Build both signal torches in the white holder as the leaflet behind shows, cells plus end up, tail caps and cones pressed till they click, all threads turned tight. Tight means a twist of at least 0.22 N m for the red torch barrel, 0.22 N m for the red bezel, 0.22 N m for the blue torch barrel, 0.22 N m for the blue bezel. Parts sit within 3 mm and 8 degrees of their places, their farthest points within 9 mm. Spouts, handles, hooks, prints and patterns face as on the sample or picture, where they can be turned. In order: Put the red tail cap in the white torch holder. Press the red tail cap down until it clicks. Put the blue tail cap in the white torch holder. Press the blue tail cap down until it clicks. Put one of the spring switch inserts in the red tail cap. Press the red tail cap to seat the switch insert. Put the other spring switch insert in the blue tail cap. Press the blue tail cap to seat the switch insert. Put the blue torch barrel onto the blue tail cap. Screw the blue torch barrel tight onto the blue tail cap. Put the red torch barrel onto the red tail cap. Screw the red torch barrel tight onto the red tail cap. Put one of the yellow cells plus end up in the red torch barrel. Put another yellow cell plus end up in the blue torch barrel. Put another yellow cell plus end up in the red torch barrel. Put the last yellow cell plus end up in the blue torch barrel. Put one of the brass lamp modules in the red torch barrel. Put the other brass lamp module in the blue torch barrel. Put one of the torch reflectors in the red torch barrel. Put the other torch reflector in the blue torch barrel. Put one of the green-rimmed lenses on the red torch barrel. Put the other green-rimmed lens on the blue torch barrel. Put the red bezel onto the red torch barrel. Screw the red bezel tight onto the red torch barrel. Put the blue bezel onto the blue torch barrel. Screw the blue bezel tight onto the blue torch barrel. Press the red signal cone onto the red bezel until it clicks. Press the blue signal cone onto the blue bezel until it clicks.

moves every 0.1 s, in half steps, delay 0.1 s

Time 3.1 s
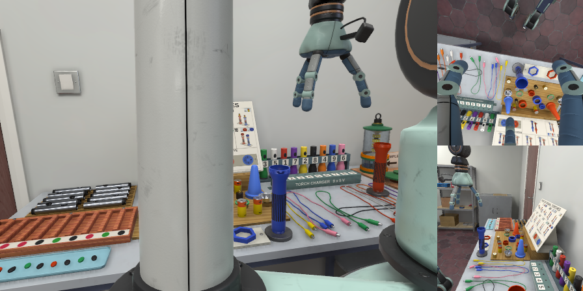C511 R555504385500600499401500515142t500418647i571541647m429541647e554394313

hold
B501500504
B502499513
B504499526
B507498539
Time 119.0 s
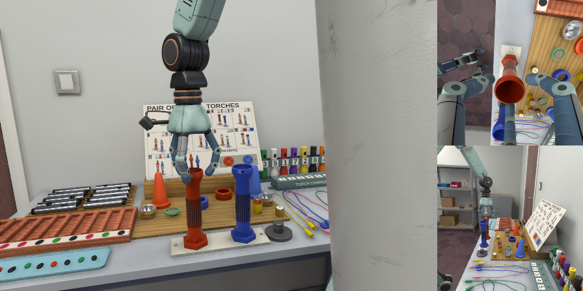C511 R486541389501600500510500600058t500463647i532518647m468518646e523410351

R500500500500410500500
R500500500500436500500
R500500500500464500500
R500500500500488500500
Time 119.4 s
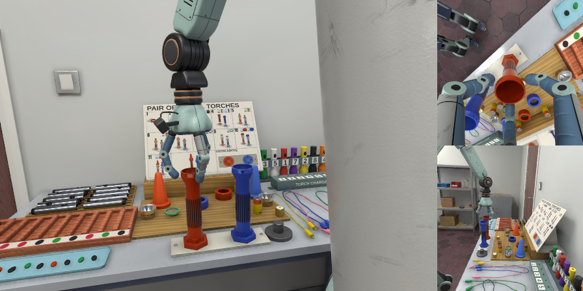C511 R486541389500600500444500583058t500463647i532518647m468518646e524410351

hold
hold
Rt500505500i496498500m504498500
hold
Rt500505500i496498500m504498500
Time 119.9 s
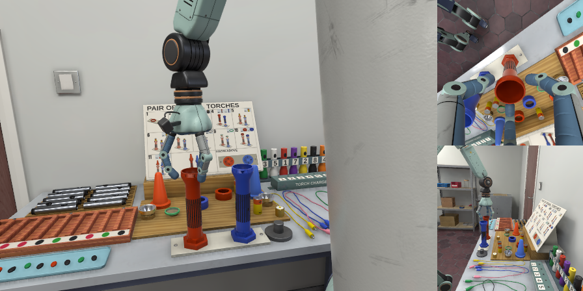C511 R486541389500600500440500580057t500464647i532518647m468518646e524410351

Rt500505500i496498500m504498500
Rt500505500i496498500m504498500
Rt500501500i496497500m504498500
Rt500504499i496498499m503498499
Rt500510496i489493495m510494496
Rt500516494i482490492m517490493
Rt500517493i480489491m519489491
R500500500500512500500t500516494
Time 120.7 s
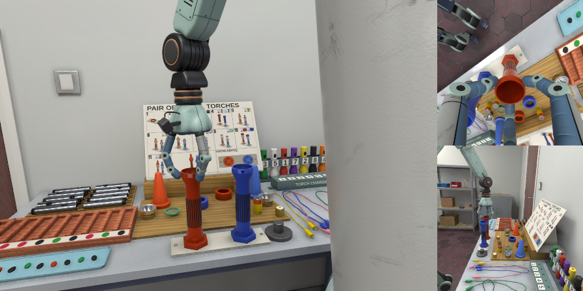C511 R486541389500600500440500580044t500470647i526515646m473515646e524410351

R501498502500536500500
R501498502500564500500m518490492
R500500500500590500500
R500500500500606500500
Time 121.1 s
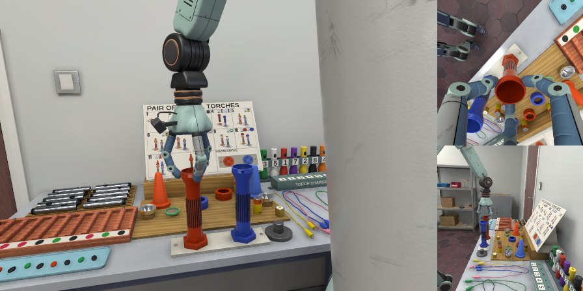C511 R486541389500600500463500593044t500471646i527515646m474515646e523410351

R501498502500610500500
R501498502500610500500
R500500500500612500500
R500498500501602502500i478493492m515487493
